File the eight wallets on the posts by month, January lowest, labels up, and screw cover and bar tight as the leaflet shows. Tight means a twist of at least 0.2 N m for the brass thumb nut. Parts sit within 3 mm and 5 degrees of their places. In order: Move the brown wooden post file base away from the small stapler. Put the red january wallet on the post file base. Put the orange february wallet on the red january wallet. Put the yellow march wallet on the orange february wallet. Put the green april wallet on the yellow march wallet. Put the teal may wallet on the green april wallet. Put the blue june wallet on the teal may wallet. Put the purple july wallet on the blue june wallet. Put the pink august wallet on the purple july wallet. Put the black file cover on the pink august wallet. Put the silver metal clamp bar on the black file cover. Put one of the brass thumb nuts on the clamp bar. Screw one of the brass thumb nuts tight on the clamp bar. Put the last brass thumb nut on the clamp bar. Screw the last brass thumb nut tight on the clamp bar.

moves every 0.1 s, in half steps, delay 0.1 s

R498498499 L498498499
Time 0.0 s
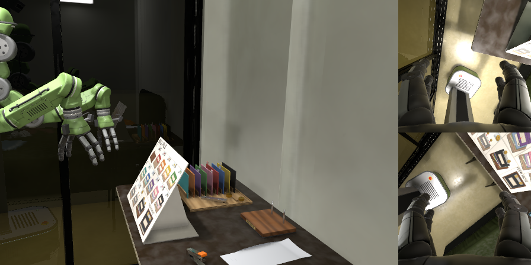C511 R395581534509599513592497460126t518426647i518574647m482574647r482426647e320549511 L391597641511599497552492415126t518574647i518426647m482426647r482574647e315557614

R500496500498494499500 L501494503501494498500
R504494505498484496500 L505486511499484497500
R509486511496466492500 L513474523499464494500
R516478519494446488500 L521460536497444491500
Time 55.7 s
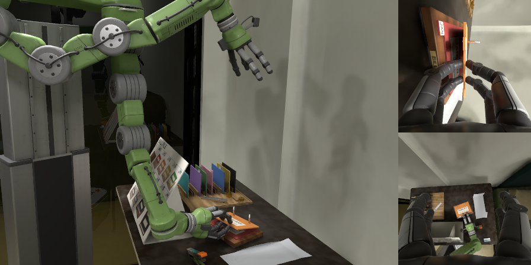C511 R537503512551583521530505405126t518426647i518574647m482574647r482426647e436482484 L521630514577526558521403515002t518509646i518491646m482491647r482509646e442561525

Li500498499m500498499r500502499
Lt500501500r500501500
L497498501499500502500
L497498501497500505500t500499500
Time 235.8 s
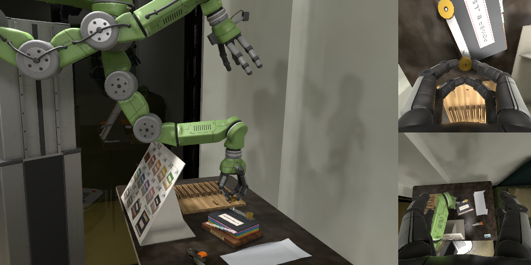C511 R529499512551583521530505405126t518426647i518574647m482574647r482426647e428478484 L529618544500600500402500479020t518519646i518482646m482494643r482507643e452554541

L498504489500484500500t500491497i500513495m500501499r500498499
L497506486500474500500m500501500r500499500
L497508483500470500500t500492497i500512496m500500501
L496510488500478500500i500511496r500501500
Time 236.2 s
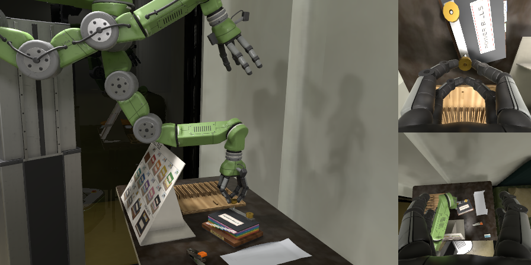C511 R529499512551583521530505405126t518426647i518574647m482574647r482426647e428478484 L529619542500600500406500465020t518519646i518482647m482493643r482507643e452554541

L497510493499490497500t500493498m500499500
L498510499499496497500i500510497r500501500
L497510501t500494498i500509497m500499500
L497510501
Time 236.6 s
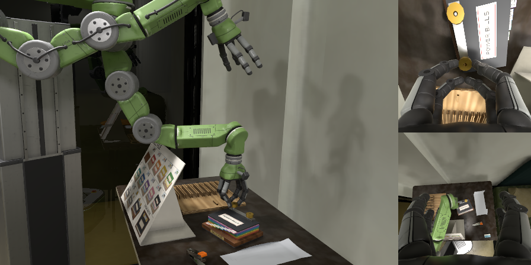C511 R529499512551583521530505405126t518426647i518574647m482574647r482426647e428478484 L529622541500600500409500458021t518519646i518482647m482492643r482508643e452554540

L496508499t500493498
hold
L498500499
hold
hold
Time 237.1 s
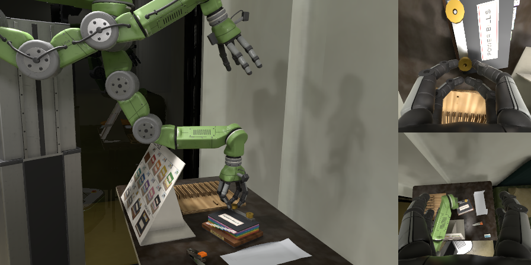C511 R529499512551583521530505405126t518426647i518574647m482574647r482426647e428478484 L529624541500600500409500458021t518519646i518482647m482492644r482508643e452554540

L502498501500526500500
L506498502500554500500
L510500500500584500500
L513500499500606500500
